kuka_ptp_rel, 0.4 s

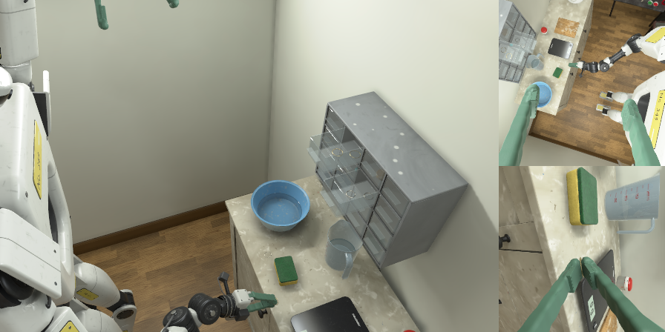R joints 22 30 -62 86 32 -34 -47, 562 -239 53, 86 2 -51, 51 2 86, 1. L joints 170 5 -142 59 79 89 29, 360 14 929, 14 -41 -90, -99 -14 -9, 124. Torso joints 595. Camera 306 -729 1248, 24 65 -72, 94 -35 0

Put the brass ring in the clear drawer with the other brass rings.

R: PTP_REL {A1 6.80, A2 5.96, A3 6.22, A4 11.39, A5 -25.33, A6 -10.65, A7 8.96}
R: GRIP(0.0)
L: PTP_REL {A1 0.20, A2 0.06, A3 0.06, A4 0.09, A5 0.01, A6 0.03, A7 0.06}
